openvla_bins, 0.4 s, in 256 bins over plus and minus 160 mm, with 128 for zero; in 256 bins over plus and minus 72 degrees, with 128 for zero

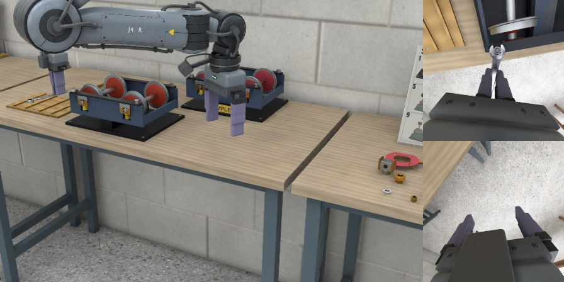R 28 -41 1196, 1 92 39, 51 33 -79, 94. L -476 -160 1687, 4 93 38, 65 27 -71, 13. Base. Camera 638, 0 -92 -39

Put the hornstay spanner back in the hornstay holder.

128 128 128 128 128 128 255 133 105 127 127 127 128 16 128 128 128
